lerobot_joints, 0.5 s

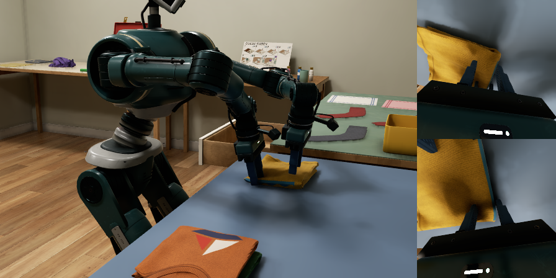R joints 95 19 -116 117 -110 61 -76, 369 -17 818, 19 12 -97, 1 -99 -12, 42. L joints 76 4 -80 72 76 -102 -113, 475 -7 865, -9 12 -99, 1 -99 -12, 42. Torso joints 353. Base. Camera 748 -1248 1262, -38 89 -25, 92 40 1
{"right_j1.pos": 95.2, "right_j2.pos": 19.3, "right_j3.pos": -116.3, "right_j4.pos": 116.8, "right_j5.pos": -110.4, "right_j6.pos": 61.2, "right_j7.pos": -76.1, "right_grip.pos": 38, "left_j1.pos": 76.0, "left_j2.pos": 4.3, "left_j3.pos": -80.0, "left_j4.pos": 71.7, "left_j5.pos": 75.6, "left_j6.pos": -102.3, "left_j7.pos": -113.1, "left_grip.pos": 38, "t1.pos": 352.7, "forward.pos": 0.0, "left.pos": 0.0, "turn_left.pos": 0.0}

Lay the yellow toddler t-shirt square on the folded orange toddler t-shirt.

{"right_j1.pos": 95.0, "right_j2.pos": 19.0, "right_j3.pos": -116.5, "right_j4.pos": 116.6, "right_j5.pos": -110.4, "right_j6.pos": 61.2, "right_j7.pos": -76.0, "right_grip.pos": 38, "left_j1.pos": 75.2, "left_j2.pos": 2.3, "left_j3.pos": -80.7, "left_j4.pos": 69.6, "left_j5.pos": 74.7, "left_j6.pos": -101.1, "left_j7.pos": -113.8, "left_grip.pos": 38, "t1.pos": 352.5, "forward.pos": 0.0, "left.pos": 0.0, "turn_left.pos": 0.0}
